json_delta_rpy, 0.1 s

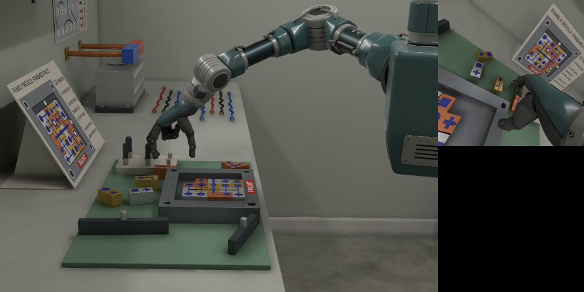R 600 -208 952, -6 -1 -100, 99 16 -6, 76, tips 15 1 125, 24 92 125, 6 92 125, -10 40 66, -21 39 59. Base. Camera 162 1100 1382, 23 -93 -29, -97 -25 2

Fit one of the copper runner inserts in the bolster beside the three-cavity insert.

{"arm": {"position": {"x": 11.9, "y": -14.5, "z": -5.3}, "rotation": {"roll": 0.4, "pitch": -1.1, "yaw": -1.0}}}
